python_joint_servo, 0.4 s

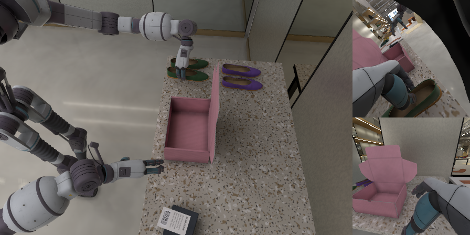R joints 16 55 -12 124 47 -46 53, 603 -244 176, 17 57 -81, 99 -11 14, 119, tips 21 -14 152, 30 130 154, 6 130 154. L joints 54 39 -28 76 84 -91 -76, 711 323 93, 1 1 -100, 2 100 1, 6, tips 21 -42 152, 29 -67 154, 6 -69 154. Torso joints 533. Base. Camera 774 -646 1107, -5 56 -83, 100 9 0
right.servo_j([0.274, 0.953, -0.211, 2.158, 0.828, -0.796, 0.921])
right.gripper.move(0.119)
right.move_thumb(0.021, -0.014, 0.152)
right.move_index(0.030, 0.130, 0.154)
right.move_middle(0.006, 0.130, 0.154)
left.servo_j([0.937, 0.682, -0.492, 1.324, 1.458, -1.593, -1.329])
left.gripper.move(0.006)
left.move_thumb(0.021, -0.042, 0.152)
left.move_index(0.029, -0.067, 0.154)
left.move_middle(0.006, -0.069, 0.154)
torso.move(0.533)
base.move(0.000, 0.000, 0.000)

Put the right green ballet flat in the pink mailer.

right.servo_j([0.273, 0.953, -0.211, 2.158, 0.829, -0.795, 0.920])
right.move_middle(0.006, 0.130, 0.155)
left.servo_j([0.938, 0.685, -0.455, 1.527, 1.395, -1.536, -0.942])
left.gripper.move(0.000)
left.move_thumb(0.024, -0.066, 0.143)
left.move_index(0.029, -0.050, 0.147)
left.move_middle(0.006, -0.060, 0.151)
